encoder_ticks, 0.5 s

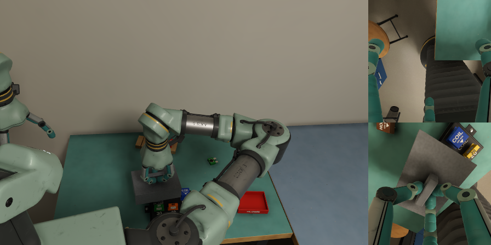R joints 89 60 -86 130 -128 112 37, 387 -271 136, 5 0 -100, -100 7 -5, 10, tips 0 -19 147, 9 6 144, -8 6 145. L joints 109 24 -84 102 -114 124 -33, 447 73 294, 0 0 -100, 34 -94 0, 142, tips 0 82 147, 71 -41 147, -71 -41 147. Torso joints 358. Camera -220 -122 903, 71 -26 -66, -30 -95 6
3057,2735,1075,3532,588,3327,2473,10,0,-19,147,9,6,144,-8,6,145,3283,2321,1098,3203,754,3457,1673,142,0,82,147,71,-41,147,-71,-41,147,358

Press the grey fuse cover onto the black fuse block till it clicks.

3025,2854,1076,3595,569,3300,2495,0,0,-5,141,8,-2,142,-4,-5,140,3283,2322,1097,3202,754,3457,1670,142,0,82,147,71,-41,147,-71,-41,147,358
